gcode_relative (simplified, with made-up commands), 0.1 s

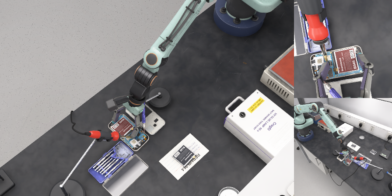R 566 53 24, 41 -2 -91, 8 -100 5, 62. Camera 884 496 1125, -34 -37 -87, -73 68 -1

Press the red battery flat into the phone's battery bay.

G91 G1 X0.0 Y0.1 Z-0.8
